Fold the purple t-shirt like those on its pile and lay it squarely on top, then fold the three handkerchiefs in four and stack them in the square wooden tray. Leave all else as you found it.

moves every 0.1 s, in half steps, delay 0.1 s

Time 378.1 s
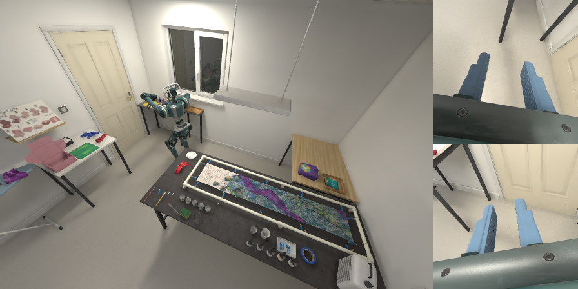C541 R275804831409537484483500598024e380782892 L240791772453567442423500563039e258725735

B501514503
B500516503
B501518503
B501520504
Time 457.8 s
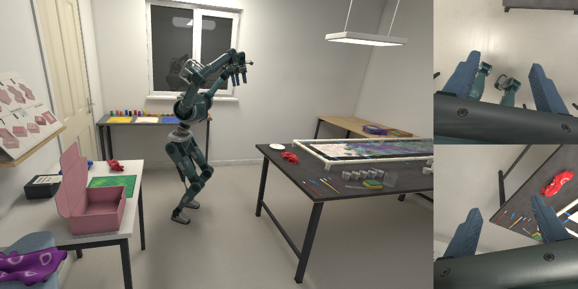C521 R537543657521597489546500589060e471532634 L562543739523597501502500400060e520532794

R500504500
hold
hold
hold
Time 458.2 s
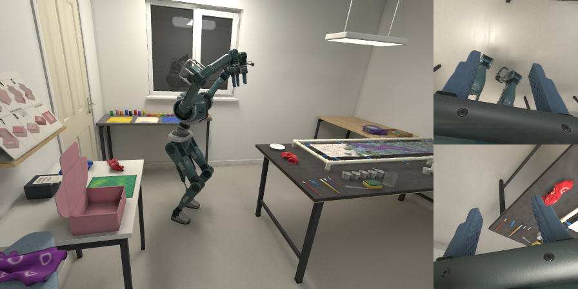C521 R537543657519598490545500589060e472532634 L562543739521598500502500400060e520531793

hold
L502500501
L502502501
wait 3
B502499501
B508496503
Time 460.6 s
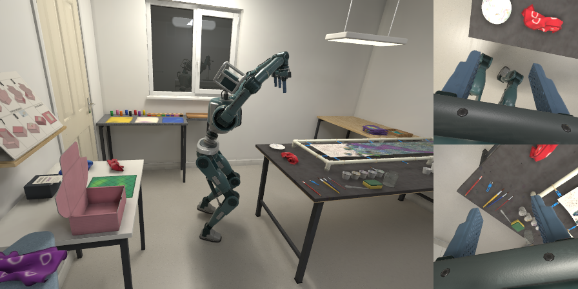C521 R620544623520598494528500596060e562532587 L629544707521598504521500402060e579532753

B526488509
B518492506
B509496503
hold
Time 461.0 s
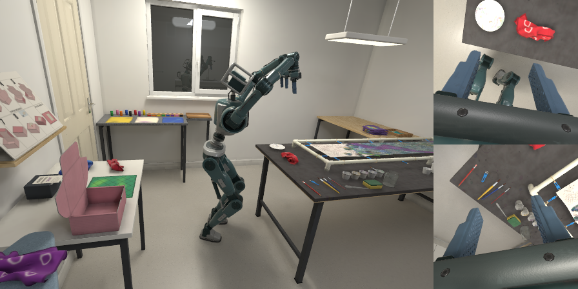C521 R631544620520598495525500597060e572532583 L638544704520598505523500403060e585532749

hold
hold
hold
R499516489503514502497 L504522488500510500500
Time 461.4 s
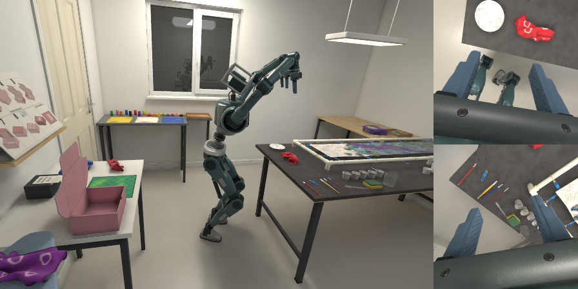C521 R630543620520598494525500597060e571532583 L637543705521598505523500403060e585532749

R494528478505528504500 L505544481502518501497
R494534472505534504500 L506552476500522503500
R495534474505534504496 L507552475500522503500
R494536475506534505500 L507552475502522501500
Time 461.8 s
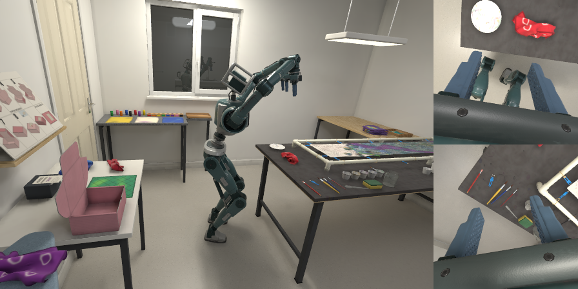C521 R629549615517598494544498590053e570534577 L639552700520598503511500401057e588535752

R494536475505534506500 L505552474502522501500e514514505
R494536475505534506500 L505552474500522503500e514512505
R493536477506534505496 L506552476500520503496
R493534479505532504500 L506550476502520501500
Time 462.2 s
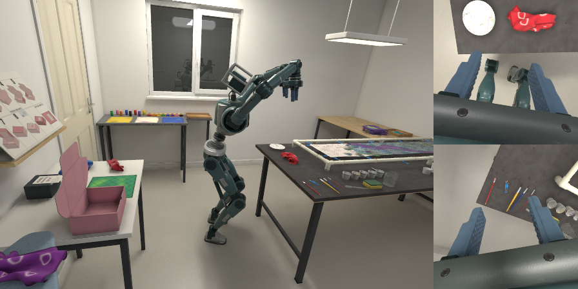C521 R628556610512599493563498578053e569537573 L640562696519598501496502400057e591537753

R493536479505532504500e488508480 L506550476502522501495
R493536482506534505500 L507552475500522503500
R492536484506534505495 L507552475500522503500
R494536485505532504500 L507552475502522501500
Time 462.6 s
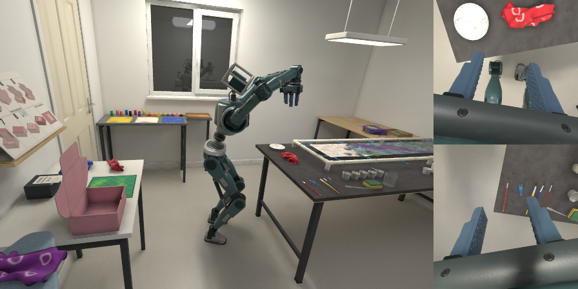C521 R627564606508600495580497560049e567539568 L641573691518598499481502402052e595541754

R493536487505532504500 L506552476502522501500
R491536488505534506500 L504550475500522503500e516516492
R492538491506534505496 L506552476500522503496e516514492
R492538494505534504500 L507552475502522501500
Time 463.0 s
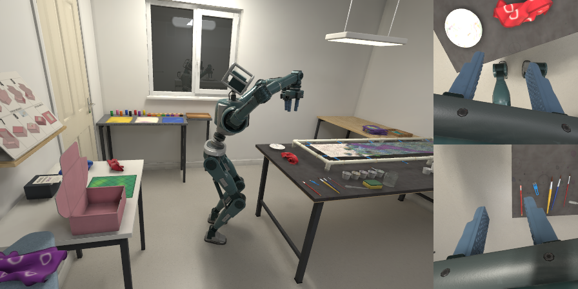C521 R625573603502600498594499535040e565543563 L642586685515599497463503407052e600546752

R492536494508532503500 L506552476502522501500
R491538495516528499500e479520471 L506552476502520501500
R490540497526522495497e469532458 L507552475502520501497
R490538497531520493500 L505552474502522501500
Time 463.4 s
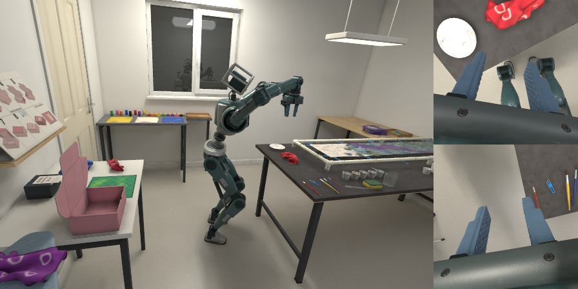C521 R623581602502600506599497513037e561547556 L644597680514599496449503414045e605551749

R491540498532520492500 L505552474500522503500
R491540498530520490500 L507552478500522503500
R491540498530520490497 L506552476502522501500
R491540498532520492500e466574453 L506552476502522501500e516520482
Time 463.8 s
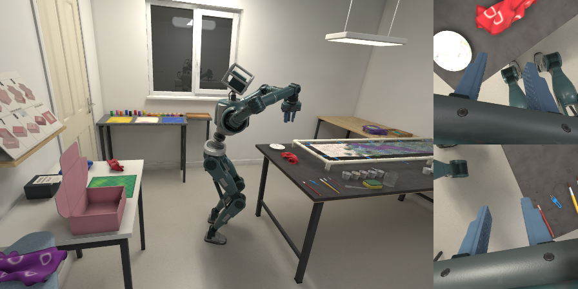C521 R621590602511595528599490496034e553559546 L645608674511599494435503424045e610557746

R491540498531520493500e467582457 L507550475500522503496
R491540498532520492500 L507550475500522503500
R493540499532520492496 L506552476502522501496
R492540501529520492500 L506552476500520500500
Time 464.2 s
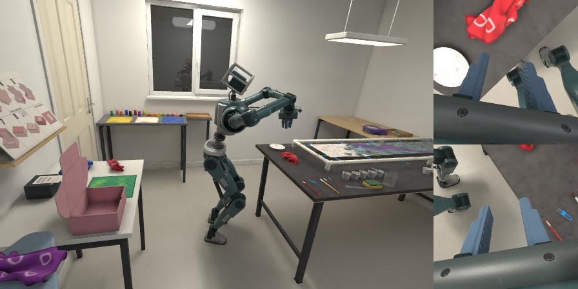C521 R619598601522586547597487478030e544576538 L646619669508599494423502436039e614562742

R492542501529520492500 L506552476500520500500
R492542501532522492500 L506552476502522501500
R490542503532520492497 L506552476502522501500
R490542503530520490500 L506552476500522503500e512524471
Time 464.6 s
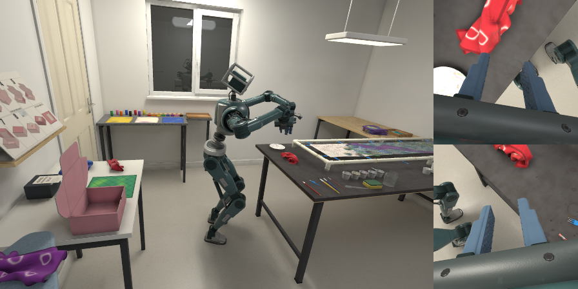C521 R617607602535572560591488460027e533592535 L647631664506600493414502449039e617569737

R492544504529520492500 L507552475500522503496e510524470
R491544505531520493500 L507550475502520501500
R489544507532520492497 L506552476502520501500
R491544508530520490500e433544521 L506552476502522501500
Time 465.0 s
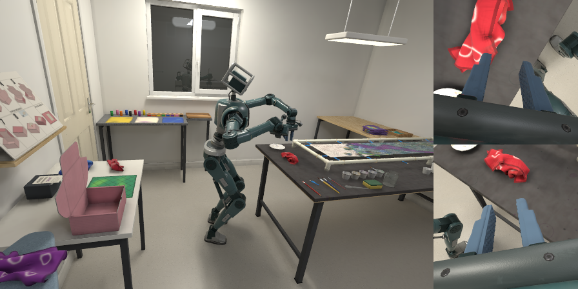C521 R615617603549554568583494445024e519607538 L649642658503600493407501463035e620575730

R491540508529520492500e440524522 L504548478502520501500
R495526504518512496500e465510513 L504530485500512500500
hold
R500500500
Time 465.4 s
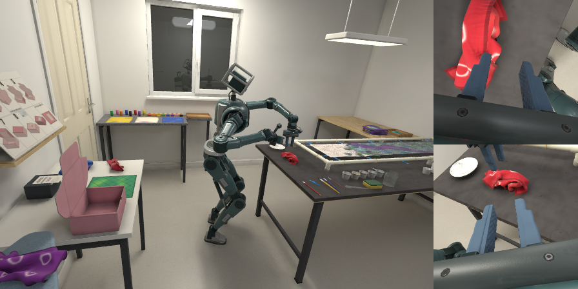C521 R614624604559540570577500436024e511610541 L650650654502600493403500474035e621580727

L499498502500500500500
L502500504
L511506516
L521510532500498500500
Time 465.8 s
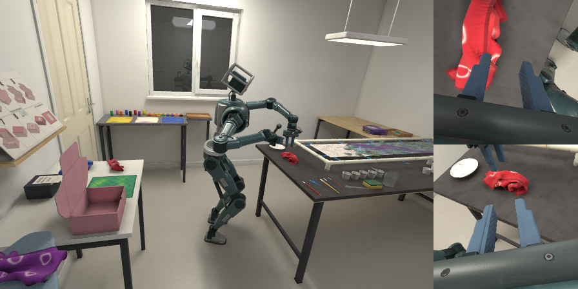C521 R614623604559540570577500436024e511610540 L650650655502600493403500475035e621580728

L525512540
L525514542500498500497
L524514541500498500497
L525512540500496500500
